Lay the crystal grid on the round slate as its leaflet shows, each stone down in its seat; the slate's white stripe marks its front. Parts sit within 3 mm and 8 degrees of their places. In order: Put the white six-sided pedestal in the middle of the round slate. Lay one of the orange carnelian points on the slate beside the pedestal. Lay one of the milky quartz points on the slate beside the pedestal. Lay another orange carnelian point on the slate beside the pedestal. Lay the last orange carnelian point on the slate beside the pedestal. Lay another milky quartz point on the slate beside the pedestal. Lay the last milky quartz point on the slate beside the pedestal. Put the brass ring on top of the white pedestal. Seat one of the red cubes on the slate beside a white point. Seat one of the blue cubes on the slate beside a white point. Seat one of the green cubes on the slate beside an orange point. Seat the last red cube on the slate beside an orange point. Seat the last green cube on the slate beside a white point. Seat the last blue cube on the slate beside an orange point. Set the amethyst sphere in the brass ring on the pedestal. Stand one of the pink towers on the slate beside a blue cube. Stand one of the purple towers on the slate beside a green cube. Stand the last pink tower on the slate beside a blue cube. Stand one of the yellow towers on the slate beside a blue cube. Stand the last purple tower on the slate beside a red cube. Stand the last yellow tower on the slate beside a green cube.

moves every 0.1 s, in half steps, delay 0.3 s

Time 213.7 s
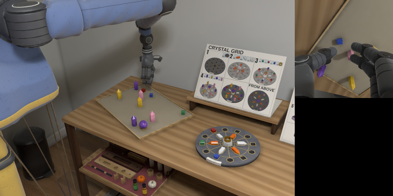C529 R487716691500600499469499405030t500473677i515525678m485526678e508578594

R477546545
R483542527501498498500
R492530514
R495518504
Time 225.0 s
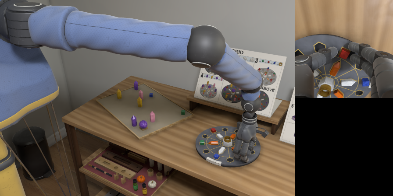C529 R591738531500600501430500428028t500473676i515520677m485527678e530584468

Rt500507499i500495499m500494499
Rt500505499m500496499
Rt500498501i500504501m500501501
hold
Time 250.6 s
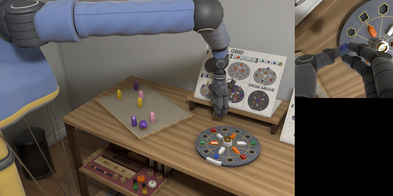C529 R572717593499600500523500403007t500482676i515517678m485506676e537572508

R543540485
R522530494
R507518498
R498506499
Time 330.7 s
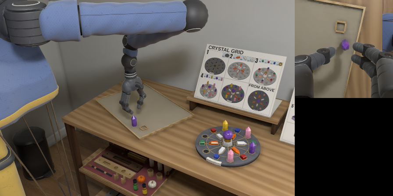C529 R467717614500600499420500440036t500470677i515529678m485529678e532583544

hold
hold
R497506500
R499514502
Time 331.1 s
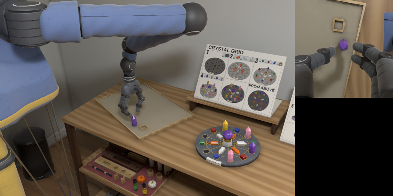C529 R465721614500600500420500439036t500470677i515529678m485529678e531585545

R497524500500502500500
R496528502
R496530502501502498500
R497528500
R497526500
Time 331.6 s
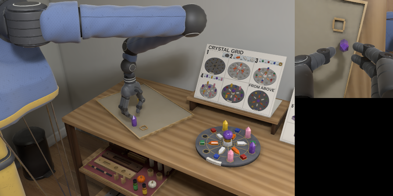C529 R465724614499600500420500440036t500470677i515529678m485529678e531588545

R497520500
hold
hold
hold
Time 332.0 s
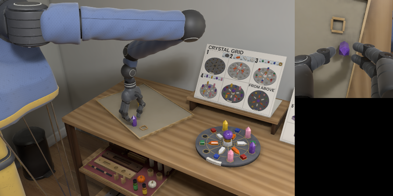C529 R465731614500600500419500441036t500470677i515529678m485529678e530593546

Rt500506500i500494500m500495500
hold
Rt500506500i500494500m500495500
Rt500506500i500494500m500495500
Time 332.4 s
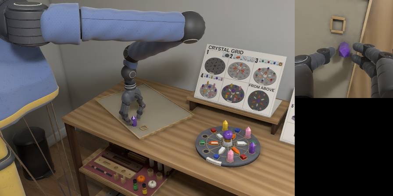C529 R465732614500600500419500441036t500470677i515529678m485529678e530593546

Rt500506500i500494500m500495500
Rt500506500i500494500m500495500
Rt500503500i500494500m500495500
Rt500502499i500498499m500499500
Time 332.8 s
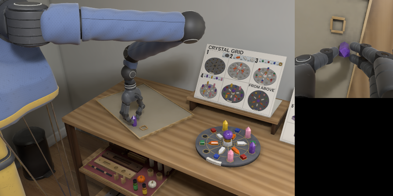C529 R465732614500600500419500441021t500478677i515521678m485522678e530593546

Rt500506497i500496498m500497498
R497500500t500510496i500494497m500495498
Rt500511496i500493497m500493497
hold
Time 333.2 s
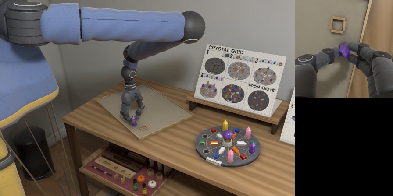C529 R465732614500600500419500441016t500480677i515518679m485520678e530593546

Ri500493498m500493498
hold
hold
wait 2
R498498499
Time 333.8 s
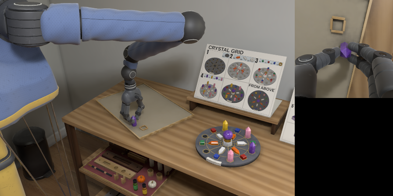C529 R465733614500600500419500441013t500482676i515518678m485519678e530594546

hold
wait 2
R497490498
R500478497
R508460496
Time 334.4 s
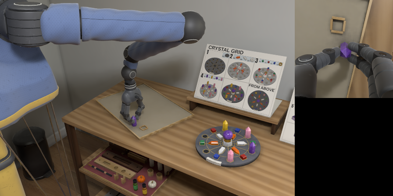C529 R465733614500600500419500441013t500482676i515518678m485519678e530594546

R523446492e513458472
R547438483500506500500e519448447
R570438472497510500500e522448427
R586444464497516500500e521454411
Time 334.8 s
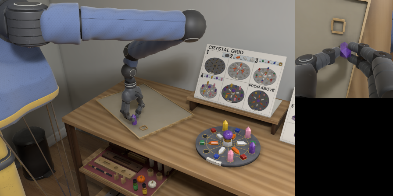C529 R466729614500600500420500441013t500483676i515518678m485519678e531591544

R595452463500522500500e516464405
R599464461500528500500e512472402
R599474461498532499500e508480412
R600484459498534499500e503490418
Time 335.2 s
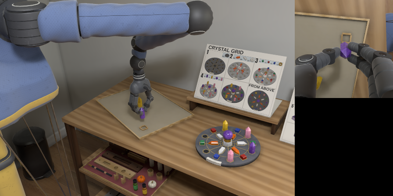C529 R478718609500600500417500445013t500483676i515518678m485519678e535580530

R600492459498536499500e502494420
R602496456498536499500e500496423
R602498456500534497500e498496429
R600502455500532497500t500508497i500492497e496498438
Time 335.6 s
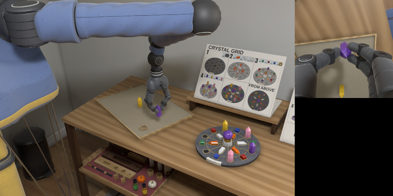C529 R502711600500600500406500467013t500483676i515518678m485519678e537575511

R600508455500528500500e495504449
R599516456500526500500
R595528458500522497500
R585540459500516497500
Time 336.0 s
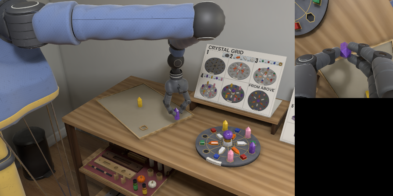C529 R524712590500600499400500491013t500483676i515518678m485519678e536574496

R575546466500512497500
R555548473e498522496
R534544481501502498500e499518504
R514532491
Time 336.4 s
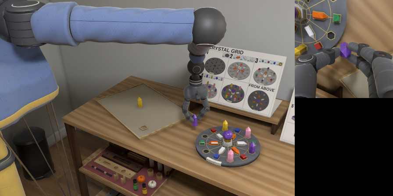C529 R545718581499600499400499507013t500482676i515518678m485519678e535577488

R504520498
R497508500
hold
hold
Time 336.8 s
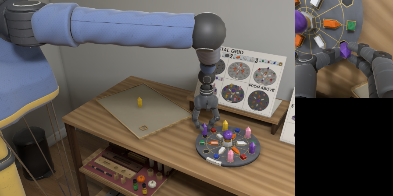C529 R554728576499600499401499511013t500482676i515518678m485519678e535581489

hold
hold
hold
R499496502
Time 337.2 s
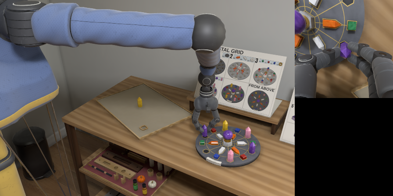C529 R554729576499600500401500510013t500482676i515518678m485519678e535581489

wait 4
R497500500501502498500
R497504500
R497506500
R499506502
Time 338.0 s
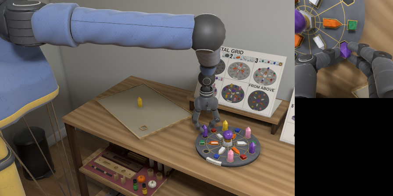C529 R555729577500600500401500511013t500482676i515518678m485519678e535581489

R497504500
R497502500
R497502500
hold
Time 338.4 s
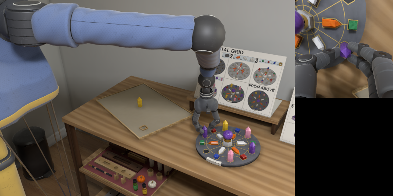C529 R555731577500600500401500511013t500482676i515518678m485519678e535583489

R497498500
R497498500
hold
hold
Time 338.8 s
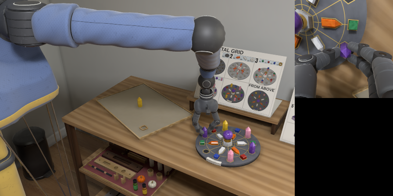C529 R555732577500600500401500511013t500482676i515518678m485519678e535583490

Rt500504499i500496499m500496499
Rt500501500i500499500m500500501
Rt500499500i500502500m500502500
Rt500497500i500503500m500503500
Rt500496500i500504500m500504500
Rt500492500i500508500m500508500
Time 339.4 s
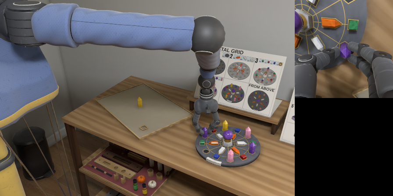C529 R555732577500600500401500511015t500481677i515518678m485519678e535583490

Rt500492500
Rt500495500m500503500
hold
hold
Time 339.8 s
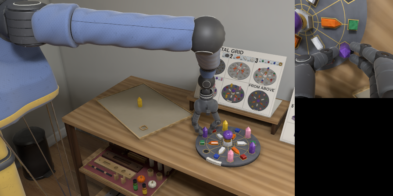C529 R555733577500600500401500511027t500475677i515524678m485525678e535583490

hold
R497494500
R497492500
hold
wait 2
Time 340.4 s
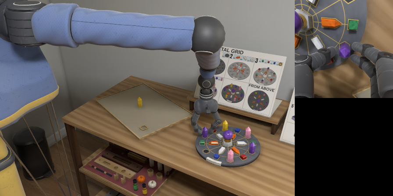C529 R555732577500600500401500511032t500472677i515527678m485527678e535583490

R497488500
R497478500
R497458500
R494442501t500498500i500501500m500502500
R483432513e503472500
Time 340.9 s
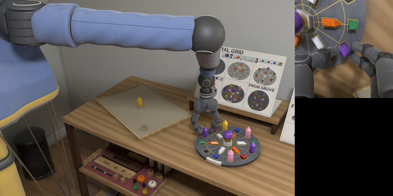C529 R555731577500600500401500511032t500472677i515527678m485527678e535583489

R469428529
R450430550498496499500i500501500
R440436565497494500500
R429450572497492500500e508482563
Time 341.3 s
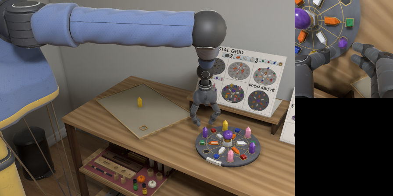C529 R553719579500600501401500511035t500470677i515528678m485528678e535578487

R427458575499490502500e507486568
R424466576499486502500e505492571
R423476577500484500500e505496578
R420486578500484500500e503500584
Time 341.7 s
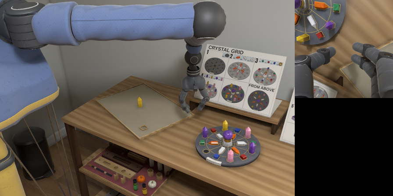C529 R540707592501600500400501507036t500470677i515528678m485529678e536573494

R420490578500484500500e499502586
R420494578499482502500e496506589
R419496579502482501500e493508587
R420496578502484501500e490508587
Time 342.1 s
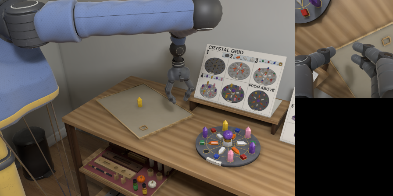C529 R524703609501600500400501495036t500470677i515528678m485529678e537571510

R422492579500484500500e486506594
R420496578500484500500e482510596
R420498578500486500500e478512591
R422504579500486500500e473514594
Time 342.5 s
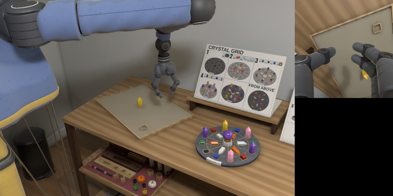C529 R508703626500600500401500483036t500470677i515528678m485529678e535571530

R422512579502486501500e471516590
R424524576503488500500
R428536571501490498500
R436538567500492500500
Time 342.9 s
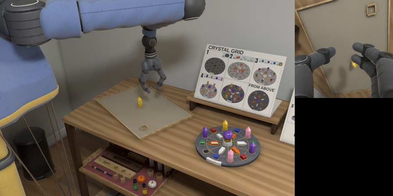C529 R491703643500600499404500472036t500470677i515528678m485529678e530573551

R441548556500494500500
R455550541e470538550
R470542527e480530530
R483532513503500500500e489524514
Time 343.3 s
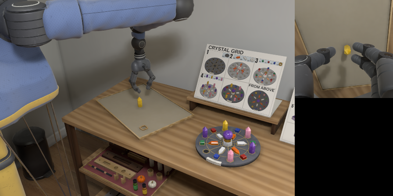C529 R477712658500600499406500465036t500470677i515528678m485529678e522579570

R493520502
R499508502
hold
hold
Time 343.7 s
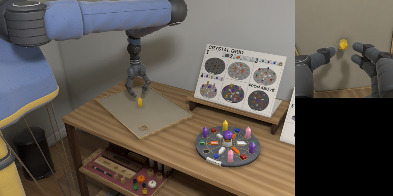C529 R472721663500600500406500465036t500470677i515528678m485529678e517585579

hold
R496506499
R496514499
R497524500
R496528502
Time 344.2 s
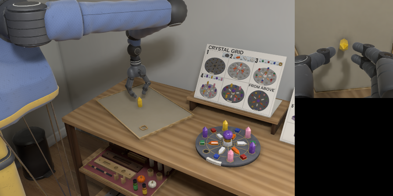C529 R472722663500600500406500465036t500470677i515528678m485529678e517586579

R496530502
R497528500
R497524498
R497518498
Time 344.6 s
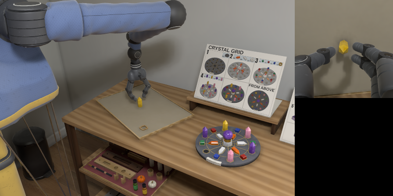C529 R472727663500600500406500465036t500470677i515529678m485529678e516590579

R497508500
hold
hold
Rt500506500i500494500m500495500
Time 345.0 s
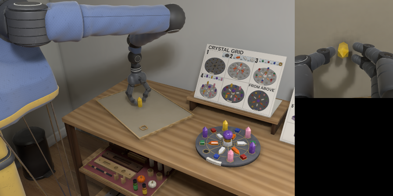C529 R472732663500600500406500465036t500470677i515528678m485529678e515593580

hold
Rt500506500m500495500
Rt500506500i500494500m500495500
Rt500506500i500494500m500495500
Rt500506500i500494500m500495500
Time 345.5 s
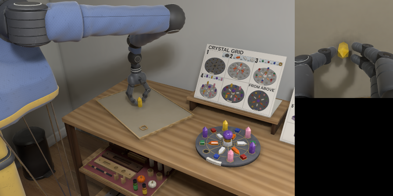C529 R471733663500600500406500465028t500474677i515525678m485525678e515594580

Rt500506500i500494500m500495500
Rt500502499i500498499m500498499
Rt500506497i500496498m500496498
Rt500509496i500494497m500493497
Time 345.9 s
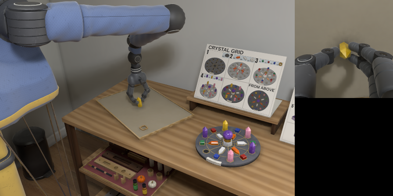C529 R472733663500600500406500465017t500480677i515519679m485521678e515594580

Rt500511495i500493497
Rt500510496i500493497
Rm500493498
hold
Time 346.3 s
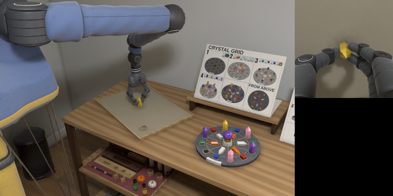C529 R472733663500600500406500465015t500481677i515517678m485519678e515594580

hold
R498488499
R500478497
R506462492
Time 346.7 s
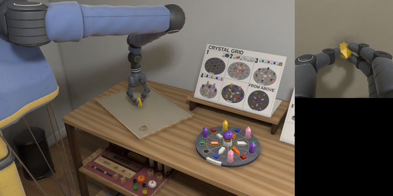C529 R471733663500600500406500465013t500482676i515517678m485519678e515594580

R514448478499502502500e520468473
R528440459e532456454
R542438439500504500500
R550444425500506500500
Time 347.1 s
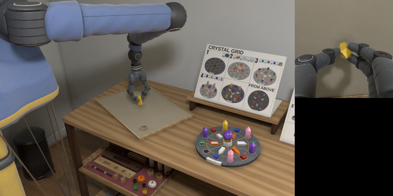C529 R473727662500600500406501465013t500482676i515517678m485519678e517591578

R555448419499508502500
R557458416499508502500
R559464414499510502500e534474403
R560472412497512500500e530478403
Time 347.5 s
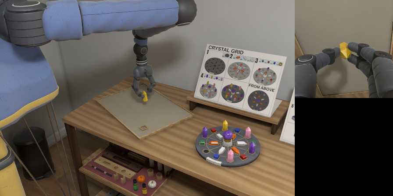C529 R482715649500600501405500468013t500482676i515517678m485519678e525582564

R558480411497514500500e525484402
R559488410498514499500e522492397
R559490410500516500500e517492396
R559494407500516500500e513496395
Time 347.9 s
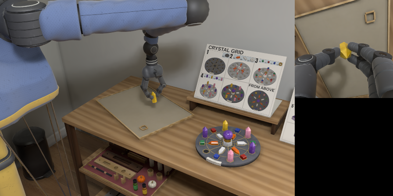C529 R496709630500600500403500476013t500482676i515517678m485519678e532576543

R559498407499516502500e509498390
R559496407499516502500e504500394
R558494408498518499500e500494398
R556496407498516499500e496496400
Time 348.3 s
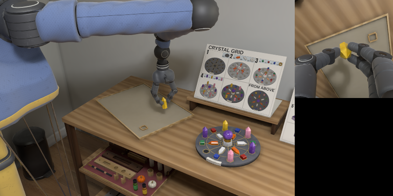C529 R509708611500600501401500487013t500482676i515517678m485519678e536574520

R559494410498514499500
R561500408498514499500
R558508408500514500500
R557516410500512500500e483508413
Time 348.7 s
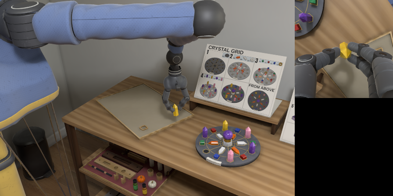C529 R520708593499600501400499498013t500482676i515517678m485519678e536573498

R557522410498510499500e483506423
R556528414498510499500e483508433
R551538414498508499500e482516437
R550542422501506498500e484512448
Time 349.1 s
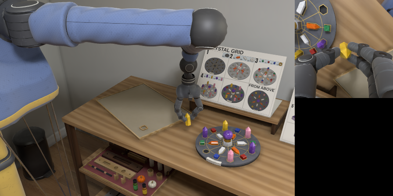C529 R533710574499600500400499508013t500482676i515517678m485519678e533574477

R540550432501504498500
R530548450
R519540467
R507530483
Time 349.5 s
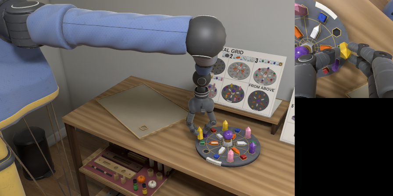C529 R545718556499600500401499513013t500482676i515517678m485519678e529576464

R502518491
R498508499
hold
hold
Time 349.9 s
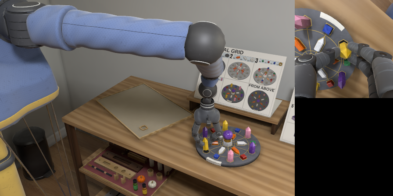C529 R551728548499600500401499514013t500482676i515517678m485519678e528579461

hold
hold
R497500500500502500500
R498504499500504500500
R498506499
